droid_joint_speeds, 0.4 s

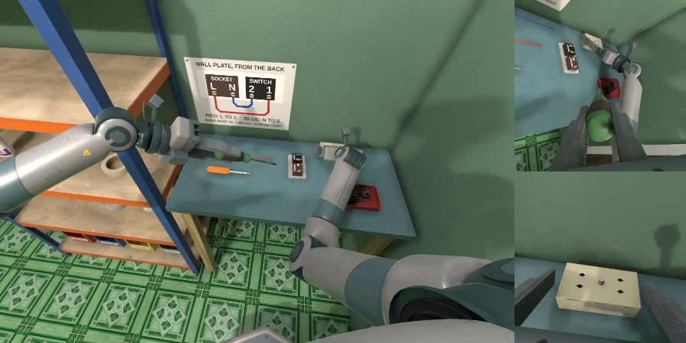R joints 27 -6 46 89 -1 -52 153, 717 -540 38, 74 -34 -58, -42 -91 0, 128. L joints 68 32 -73 111 -92 46 -127, 558 -86 289, 4 -83 -56, -32 -54 78, 29. Torso joints 801. Base. Head -17 49. Camera 131 -23 723, 62 -19 -76, -29 -96 0

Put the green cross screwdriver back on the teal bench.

[-0.19, 0.03, -0.15, 0.58, 0.45, -0.53, -0.22, 0.00, 0.00, 0.00, 0.00, 0.00, 0.00, 0.00, 0.00, 0.85, -0.001, 0.000, 0.000, 0.000, 0.00, 0.00]
